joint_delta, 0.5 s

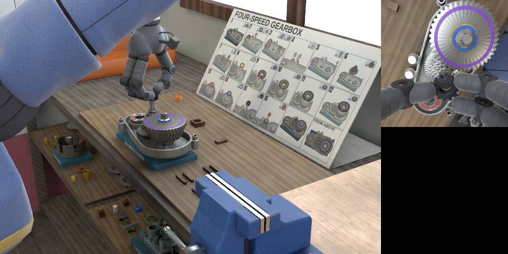R joints 124 31 -111 127 -71 22 5, 585 -84 153, 0 0 -100, -100 0 0, 20, tips 0 -22 158, 15 20 160, -15 20 159. Torso joints 550. Base. Camera -299 -922 597, 71 58 -40, 62 -78 -2

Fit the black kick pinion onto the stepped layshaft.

R476498492505506470505485t500505498i500495498m500496498
